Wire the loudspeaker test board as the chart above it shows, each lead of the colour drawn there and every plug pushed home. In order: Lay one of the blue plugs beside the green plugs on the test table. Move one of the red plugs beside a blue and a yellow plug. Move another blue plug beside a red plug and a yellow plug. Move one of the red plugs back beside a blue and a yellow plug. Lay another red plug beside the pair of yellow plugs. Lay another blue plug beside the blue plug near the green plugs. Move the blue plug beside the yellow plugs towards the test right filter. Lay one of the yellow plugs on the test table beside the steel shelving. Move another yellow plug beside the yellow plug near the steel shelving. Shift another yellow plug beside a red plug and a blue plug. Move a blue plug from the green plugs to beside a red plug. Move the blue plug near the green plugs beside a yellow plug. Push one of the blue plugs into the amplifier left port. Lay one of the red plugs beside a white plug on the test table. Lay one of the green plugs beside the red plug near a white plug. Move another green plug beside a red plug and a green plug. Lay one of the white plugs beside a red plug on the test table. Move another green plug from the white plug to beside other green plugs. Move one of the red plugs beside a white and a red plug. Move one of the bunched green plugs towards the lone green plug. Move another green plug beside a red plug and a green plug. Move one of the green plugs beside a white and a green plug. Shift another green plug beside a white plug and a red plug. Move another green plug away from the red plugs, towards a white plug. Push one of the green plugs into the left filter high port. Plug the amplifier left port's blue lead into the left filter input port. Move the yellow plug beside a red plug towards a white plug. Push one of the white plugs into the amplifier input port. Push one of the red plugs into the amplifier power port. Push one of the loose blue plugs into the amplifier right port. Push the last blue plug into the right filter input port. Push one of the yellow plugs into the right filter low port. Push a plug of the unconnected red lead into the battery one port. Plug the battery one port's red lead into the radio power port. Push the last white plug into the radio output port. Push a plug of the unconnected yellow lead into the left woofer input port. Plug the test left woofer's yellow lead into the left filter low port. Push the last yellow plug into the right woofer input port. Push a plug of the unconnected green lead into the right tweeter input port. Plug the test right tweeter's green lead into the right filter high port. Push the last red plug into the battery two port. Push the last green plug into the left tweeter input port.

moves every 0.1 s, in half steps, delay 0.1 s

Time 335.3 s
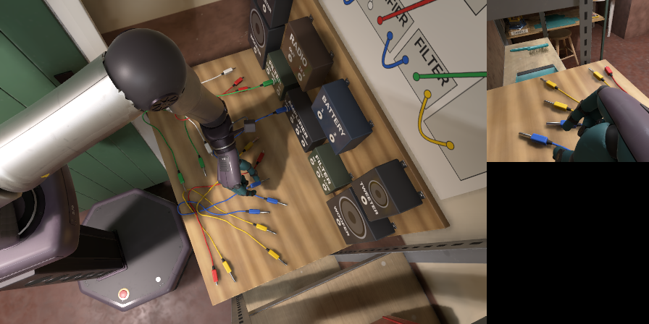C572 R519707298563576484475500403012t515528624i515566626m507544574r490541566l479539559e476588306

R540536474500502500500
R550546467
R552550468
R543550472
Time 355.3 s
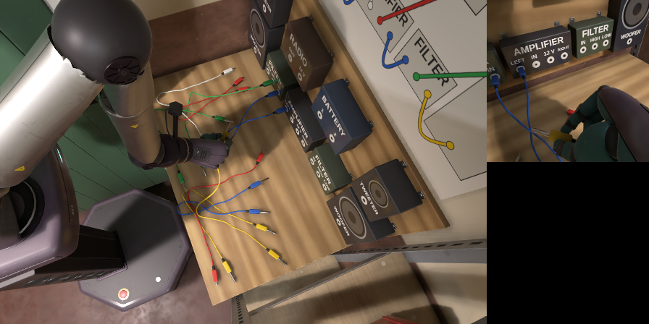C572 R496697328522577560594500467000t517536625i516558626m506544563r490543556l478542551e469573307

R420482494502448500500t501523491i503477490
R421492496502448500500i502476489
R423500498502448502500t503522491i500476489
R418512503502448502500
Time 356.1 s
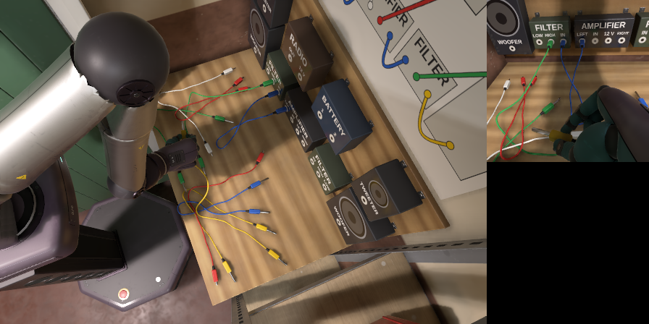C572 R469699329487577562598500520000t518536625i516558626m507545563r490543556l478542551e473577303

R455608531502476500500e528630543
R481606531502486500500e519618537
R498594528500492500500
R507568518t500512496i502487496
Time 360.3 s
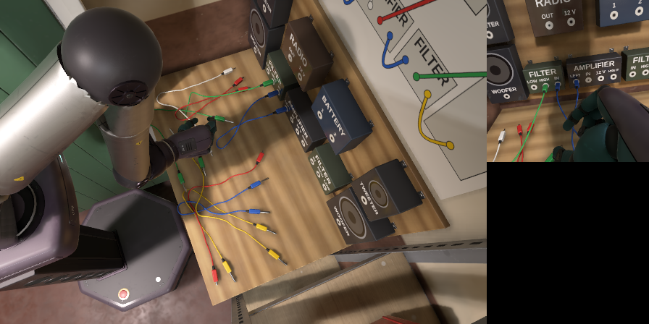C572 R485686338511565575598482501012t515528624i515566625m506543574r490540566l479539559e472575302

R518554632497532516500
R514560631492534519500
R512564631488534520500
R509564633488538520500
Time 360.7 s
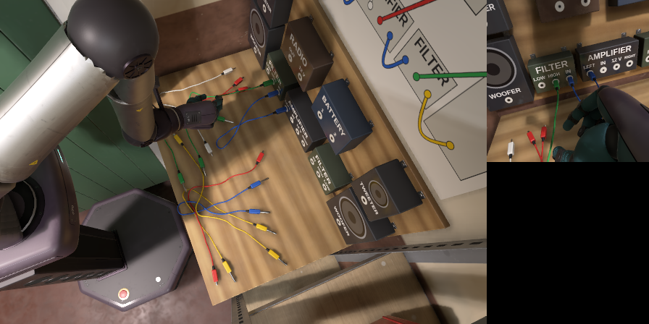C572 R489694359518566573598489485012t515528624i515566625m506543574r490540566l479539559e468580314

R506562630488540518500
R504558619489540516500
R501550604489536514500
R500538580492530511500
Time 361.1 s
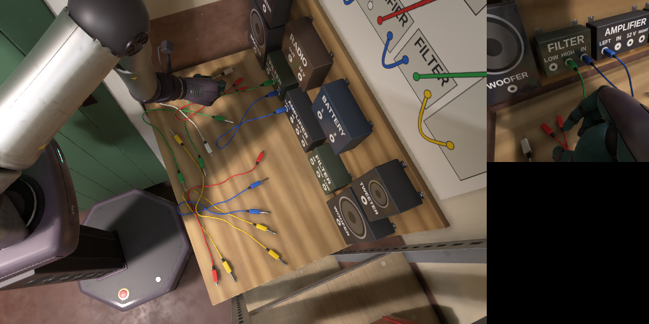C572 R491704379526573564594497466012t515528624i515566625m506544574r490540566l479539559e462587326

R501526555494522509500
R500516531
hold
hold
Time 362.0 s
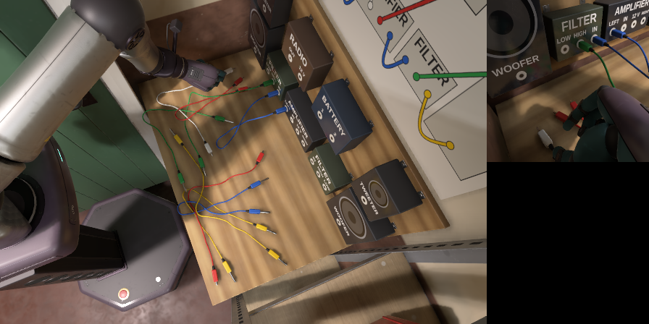C572 R491710391530577556588500453013t515527624i515566625m506544574r490540566l479539559e459595333

R534534534502500498500
R534542536
R528546530
R518542520
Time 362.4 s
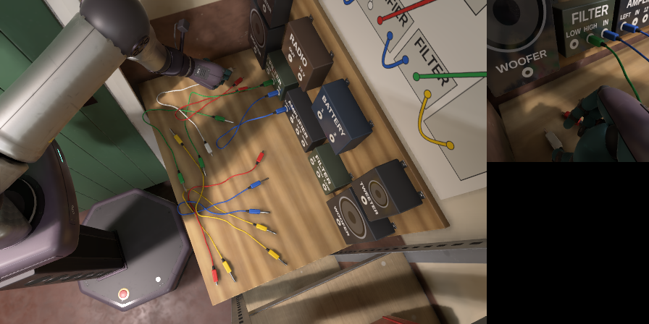C572 R496715396530577557588500453017t515525624i515569625m506544575r490540566l479539559e459601335

R510536510
R503526505
R502518500
hold
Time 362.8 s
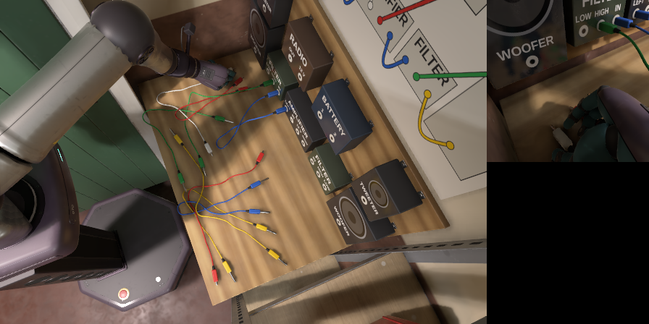C572 R498721399530576557588500453017t515525624i515569625m506544575r490540566l479539559e459608336

hold
R498500498
Rt500506500i500496500
hold
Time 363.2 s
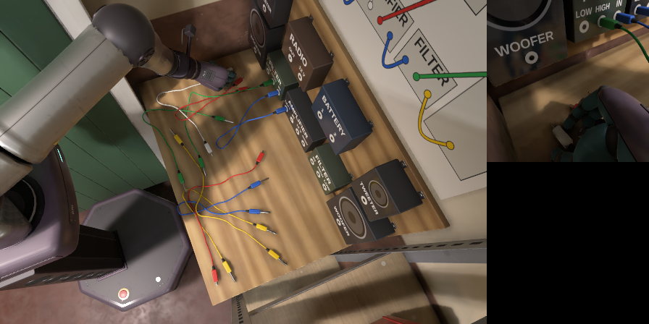C572 R498723399530576557588500453017t516525624i515569625m506544575r490540566l479539559e459609337

Ri500495500
Rt499505500i500495500
Rt499504500i500495500
Rt499505500i500495500
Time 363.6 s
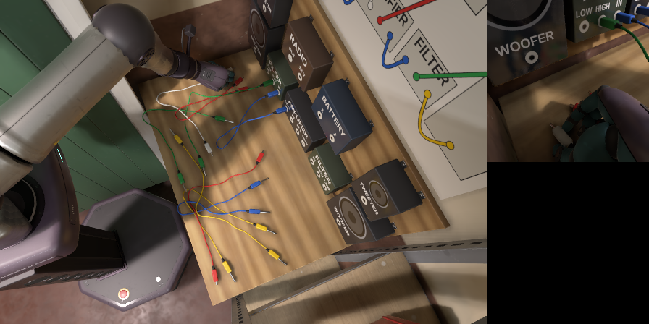C572 R498723399530576557588500453008t516531625i515564626m506544574r490540566l479539559e459609337

Rt499505500i501494500
Rt499501500i500498500
Rt499508497i501492497m500500499r500500499l500500499
Rt500516494i502484494m500500497r500500497l500500497
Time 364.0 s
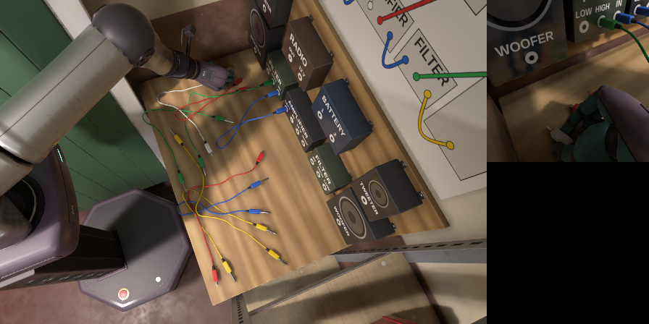C572 R498723399531576557588500453004t516533625i516561626m506544574r490540566l479539559e459609337

Rt501522491i503480491l501500497
R498492498t500514495i502488495m500500497r500500497
R498484498t500507498i501493498m500500497r500500497l501501498
R497466495m500500497l501501498
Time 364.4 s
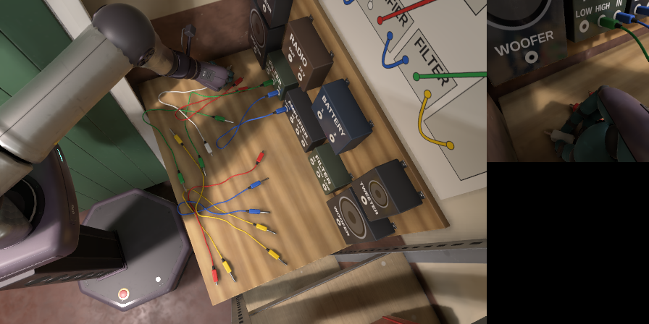C572 R498723399530576557588500453000t516536624i516559625m506544571r490540562l479539556e459609337

R496450491m500500497r500500497l500500498
R496446489m500500497r500500497l500500498
R494450489
R496466491i501492497m500500497r500501497l500501498
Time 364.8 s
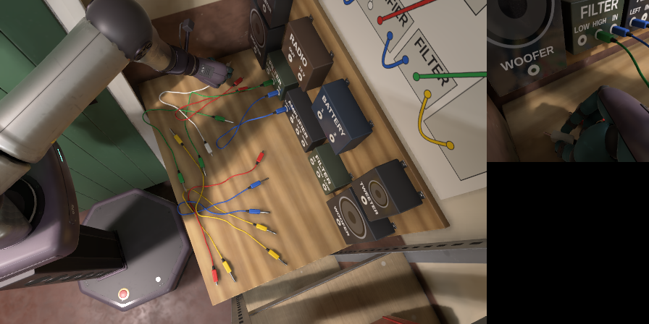C572 R498716398530576557588500453001t515535624i516559625m506544568r490540559l479540553e459604335

hold
Rm500500497
Rt501508498m500500497r499501499l500501499
hold
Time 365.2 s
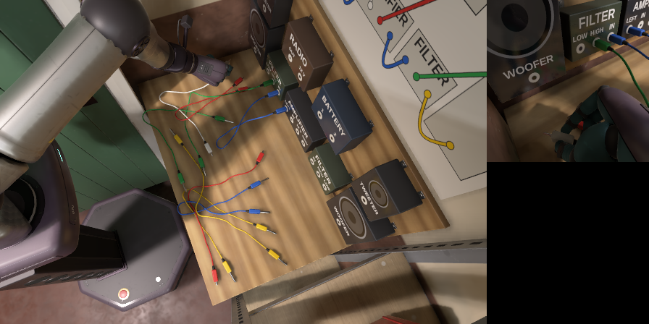C572 R497713397530576557588500453001t515535624i516558625m506544564r490541557l479541552e459600334

hold
Rt502508498i501493498m500501499r500501499
hold
hold
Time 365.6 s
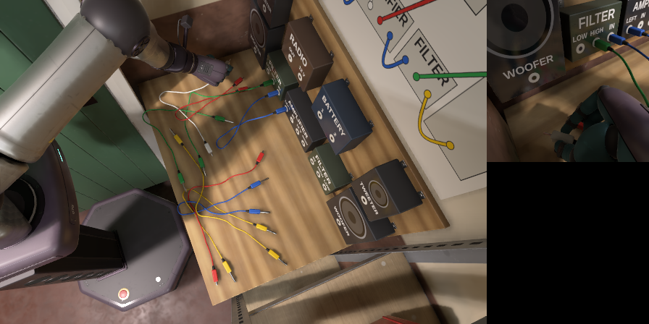C572 R497713397530576557588500453001t516535624i516558625m506545562r490542556l478542551e459600334

hold
hold
hold
hold
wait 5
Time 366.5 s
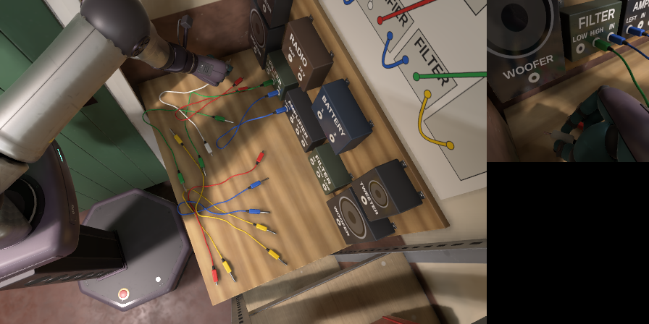C572 R497713397530576557588500453002t517535624i516559625m506545562r490543556l478542551e459600334

hold
hold
hold
hold
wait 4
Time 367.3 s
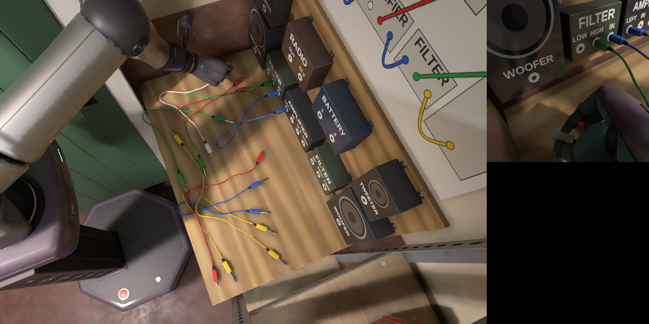C572 R497713397530576557588500453002t517535624i516559625m506545562r490543556l478542551e459600334

Rt499507497r500501500
hold
hold
hold
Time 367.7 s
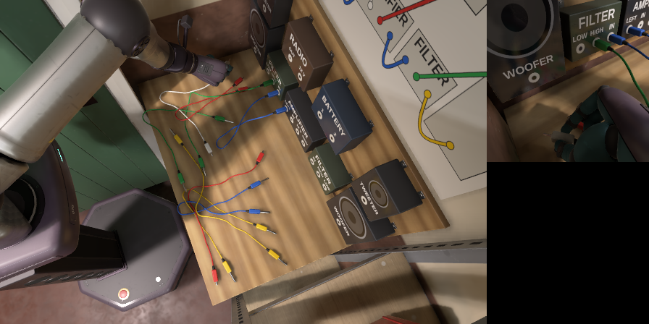C572 R497713397530576557588500453001t516536624i516559625m506545562r490543556l478542551e459600334

hold
hold
hold
hold
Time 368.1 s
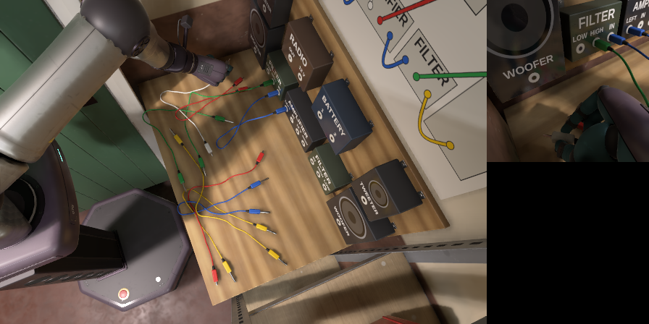C572 R497713397530576557588500453001t516536623i516559625m506545562r490543556l478542551e459600334

hold
hold
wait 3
Rt501507498i501492497
hold
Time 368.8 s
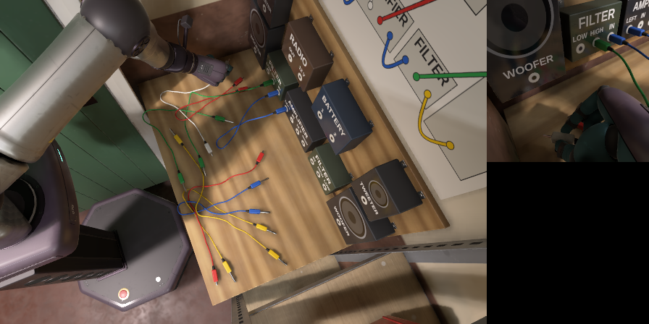C572 R497713397530576557588500453001t516536623i516558625m506545562r490543556l478542551e459600334

hold
hold
hold
hold
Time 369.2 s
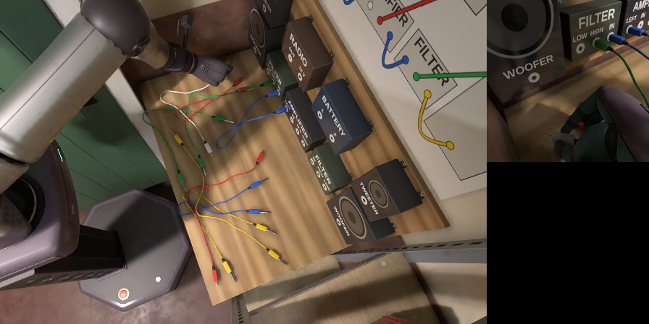C572 R497713397530576557588500453001t516535624i516558625m506545562r490543556l478542551e459600334

hold
hold
hold
hold
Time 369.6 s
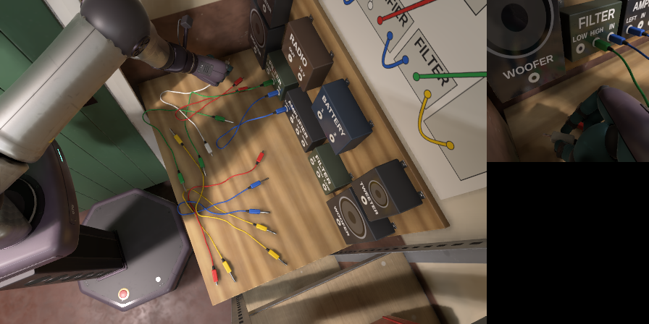C572 R497713397530576557588500453001t516535624i516558625m506545562r490543556l478542551e459600334

hold
hold
hold
hold
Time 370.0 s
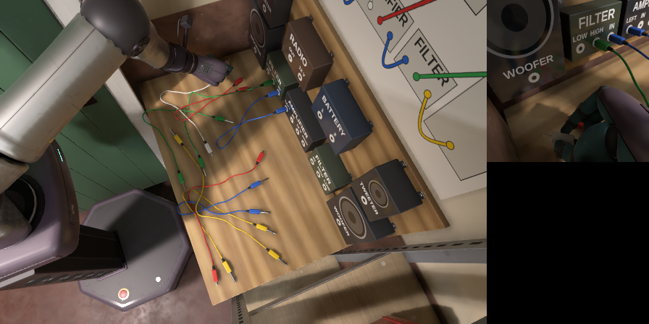C572 R497713397530576557588500453001t516535624i516558625m506545562r490543556l478542551e459600334

hold
hold
hold
hold
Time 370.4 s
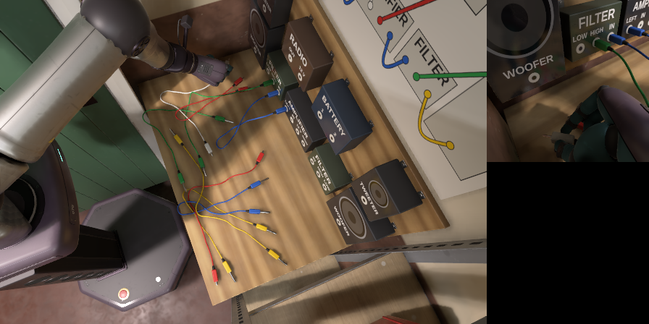C572 R497713397530576557588500453001t516535624i516558625m506545562r490543556l478542551e459600334

hold
hold
hold
hold
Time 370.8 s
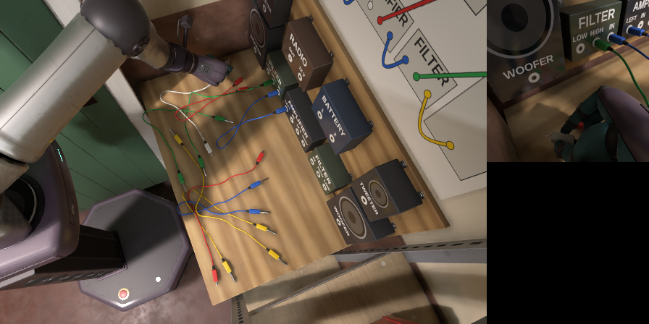C572 R497713397530576557588500453001t516536624i516557624m506545562r490543556l478542551e459600334

hold
hold
hold
hold
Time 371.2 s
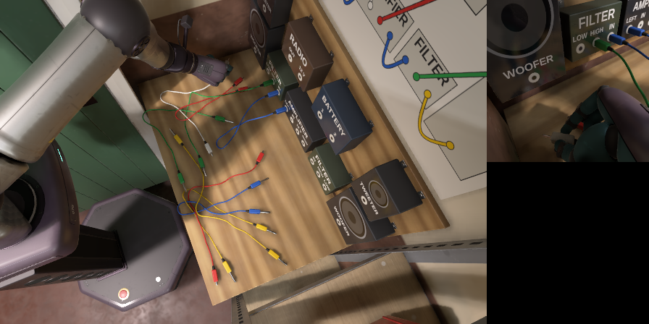C572 R497713397530576557588500453001t516536624i516557624m506545562r490543556l478542551e459600334

Rt502508498
hold
hold
hold
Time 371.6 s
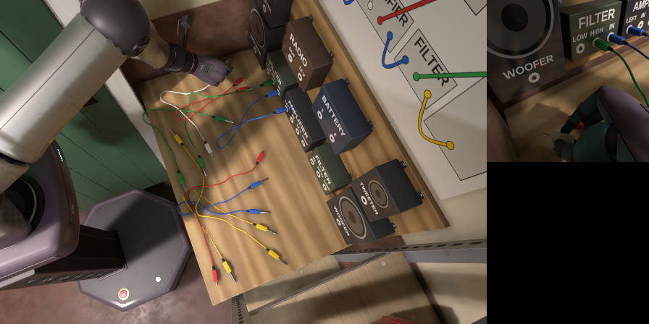C572 R497713397530576557588500453000t518536624i516557624m506545562r490543556l478542551e459600334

hold
Rt499507498
hold
hold
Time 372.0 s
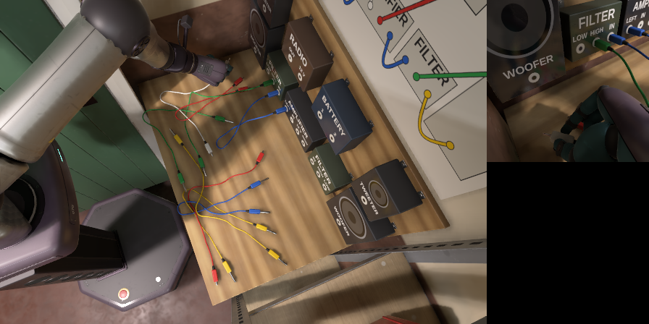C572 R497713397530576557588500453000t518536624i516557624m506545562r490543556l478542551e459600334

hold
hold
hold
hold
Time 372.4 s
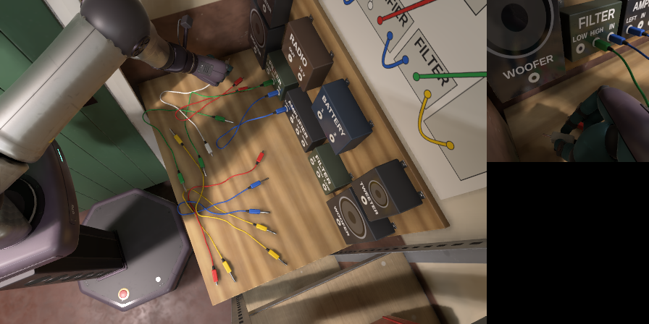C572 R497713397530576557588500453000t517536624i516557624m506545562r490543556l478542551e459600334

hold
hold
hold
hold
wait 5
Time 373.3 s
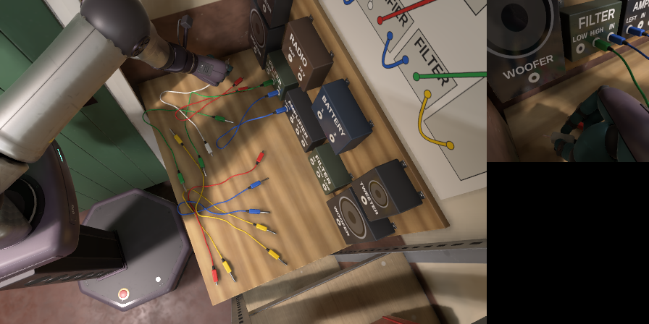C572 R497713397530576557588500453000t517537624i516557624m506545562r490543556l478542551e459600334

hold
hold
hold
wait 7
R496484497
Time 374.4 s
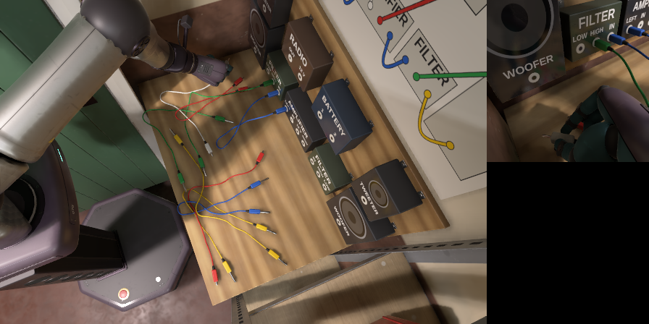C572 R497713397530576557588500453000t517537624i516557624m506545562r490543556l478542551e459600334

R495464495
R492432490
R491402484
R492382472500502500500
